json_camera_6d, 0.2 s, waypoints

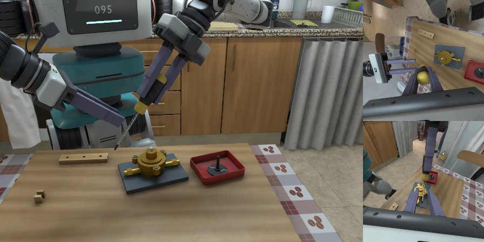R -146 -10 642, 67 41 62, 48 40 -78, 30. L -72 -59 663, -53 84 6, 65 36 67, 28. Base. Camera 484, 0 -89 -45
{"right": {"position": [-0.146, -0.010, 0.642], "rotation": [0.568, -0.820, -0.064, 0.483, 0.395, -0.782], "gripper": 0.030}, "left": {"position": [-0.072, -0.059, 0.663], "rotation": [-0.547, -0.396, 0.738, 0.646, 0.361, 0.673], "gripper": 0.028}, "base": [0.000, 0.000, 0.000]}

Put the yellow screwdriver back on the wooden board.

{"right": {"position": [-0.128, -0.007, 0.654], "rotation": [0.566, -0.823, -0.053, 0.497, 0.392, -0.774], "gripper": 0.030}, "left": {"position": [-0.072, -0.056, 0.663], "rotation": [-0.514, -0.385, 0.767, 0.654, 0.403, 0.640], "gripper": 0.000}, "base": [0.000, 0.000, 0.000]}
